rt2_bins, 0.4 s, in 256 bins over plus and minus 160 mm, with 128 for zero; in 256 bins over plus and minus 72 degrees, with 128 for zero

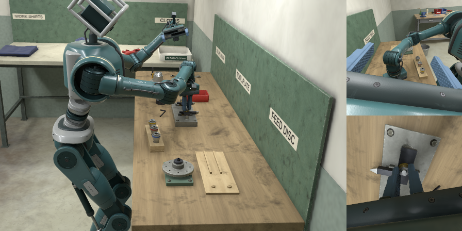R 466 106 76, 0 -1 -100, -90 -43 0, 16. L 412 270 399, -2 -100 -7, -96 4 -28, 110. Base. Camera 215 -1731 758, 9 93 -36, 100 -9 4

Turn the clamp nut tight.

0 128 127 129 128 127 86 183 128 128 128 128 128 128 0 128 128 128
